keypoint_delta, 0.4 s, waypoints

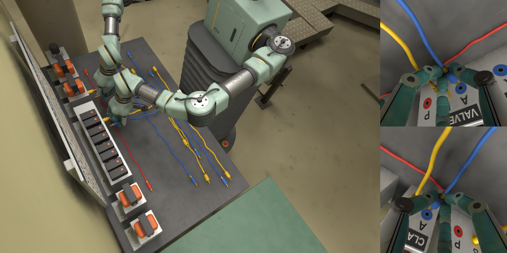R -254 904 622, -25 96 -8, 59 8 -81, 8, tips 0 -17 150, 8 6 148, -6 7 147. L -171 903 494, -21 97 -11, 48 0 -88, 9, tips 0 18 150, 8 -6 148, -7 -6 147. Base. Camera 962, 13 87 47, 99 -15 0

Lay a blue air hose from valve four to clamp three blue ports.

R487501492504499489493498502t500512495i497493497m502493498 L484500493500500509508500493t500490496i499504499m503508497 B500500500
